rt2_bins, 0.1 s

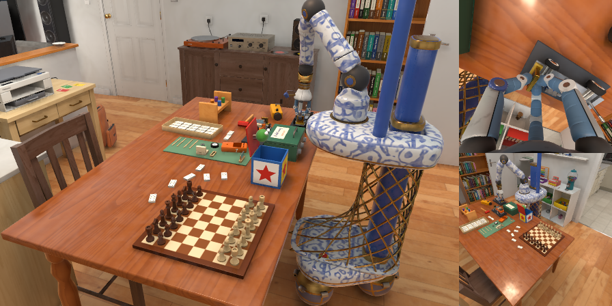R 299 -244 81, 1 5 -100, -3 -100 -5, 3, tips 0 -14 146, 7 5 145, -4 5 145. Base. Camera 59 1514 760, 30 -84 -46, -94 -34 0

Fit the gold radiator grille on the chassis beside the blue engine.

0 128 128 128 128 128 128 255 128 128 128 128 128 128 128 128 128 128 128 128
